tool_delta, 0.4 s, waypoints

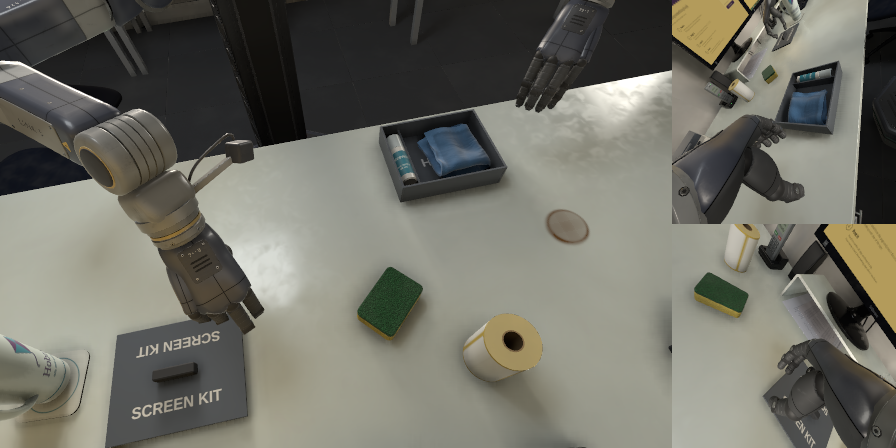R -160 479 167, -9 99 4, 57 9 -81, 42, tips 15 18 125, 24 75 126, 6 75 125, -10 41 65, -21 39 60. L 339 458 547, 0 100 0, 58 0 81, 75, tips 15 -2 125, 21 -92 125, 4 -92 125, -13 -92 121, -27 -92 108. Camera 1296, -4 86 50, 100 5 0

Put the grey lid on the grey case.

R367518517492508548501t500500500i500500500r500500500l500500500 L500500500500500500501t500500500i500500500m500500500r500500500l500498500
